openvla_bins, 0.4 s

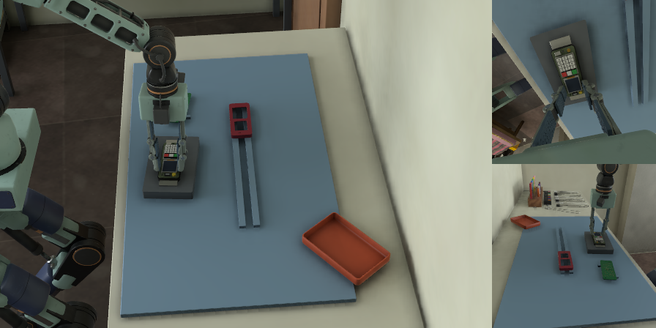R -170 -8 1804, 1 80 59, 100 2 -5, 39. Camera 1319, -2 -72 -70

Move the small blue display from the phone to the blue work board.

128 129 129 128 128 128 72
